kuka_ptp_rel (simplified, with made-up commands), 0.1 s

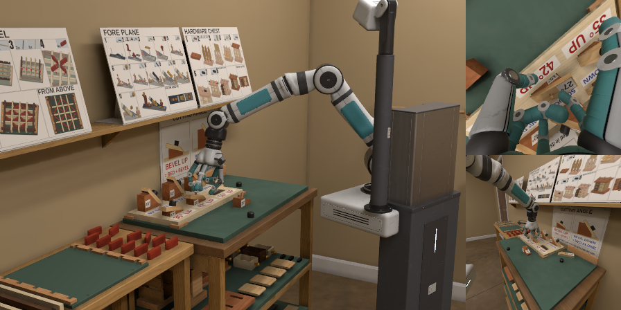R joints -45 28 89 13 53 19, 476 476 908, 1 26 -96, 95 31 9, 52, tips 0 -28 146, 109 -35 131, 22 30 147, -22 30 146, 20 6 93. Torso joints 541. Base. Camera -1106 1687 1473, 74 -63 -22, -65 -76 0

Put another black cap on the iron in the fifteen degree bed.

PTP_REL {A1 -1.80, A2 -2.03, A3 2.96, A4 -2.18, A5 0.20, A6 2.93}
GRIP(52.0)
